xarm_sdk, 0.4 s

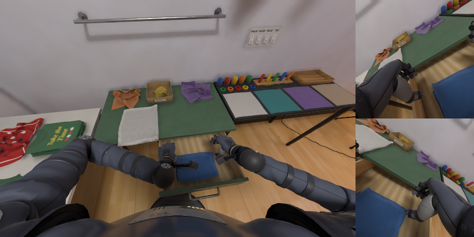R 384 -193 874, 11 16 -98, 98 14 13, 43, tips 15 18 124, 21 75 126, 4 76 125, -12 76 122, -28 78 110. L 350 21 875, 16 -12 -98, -98 -14 -14, 42, tips 15 -18 124, 21 -76 125, 4 -75 125, -12 -76 122, -27 -77 109. Base. Head 0 52. Camera 125 0 1457, 62 0 -79, 0 -100 0
right.set_servo_cartesian([383.7, -193.3, 873.8, 172.2, -8.0, 99.5])
right.set_gripper_position(377)
right.move_thumb(14.8, 18.0, 124.3)
right.move_index(20.8, 75.3, 125.7)
right.move_middle(3.8, 75.9, 124.8)
right.move_ring(-12.5, 75.7, 121.7)
right.move_little(-27.8, 77.5, 109.5)
left.set_servo_cartesian([349.9, 20.5, 874.9, -171.7, -8.0, -82.8])
left.set_gripper_position(373)
left.move_thumb(14.8, -18.4, 124.3)
left.move_index(21.0, -75.6, 125.3)
left.move_middle(3.8, -75.4, 125.0)
left.move_ring(-12.4, -76.1, 121.9)
left.move_little(-27.5, -77.5, 109.0)
base.move(0.0, 0.0, 0.0)
head.move(0.0, 52.0)

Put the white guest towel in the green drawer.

right.set_servo_cartesian([419.7, -152.8, 898.6, 172.7, -8.0, 99.4])
right.set_gripper_position(378)
right.move_thumb(14.6, 18.2, 124.0)
right.move_middle(3.9, 76.0, 124.8)
right.move_ring(-12.4, 75.9, 121.7)
right.move_little(-27.6, 77.6, 109.6)
left.set_servo_cartesian([387.0, 60.2, 899.3, -172.3, -7.9, -82.8])
left.set_gripper_position(376)
left.move_thumb(14.8, -18.4, 124.4)
left.move_index(21.1, -75.5, 125.3)
left.move_middle(4.5, -76.3, 125.0)
left.move_ring(-12.3, -76.2, 121.9)
left.move_little(-27.4, -77.5, 109.0)
head.move(0.1, 51.9)
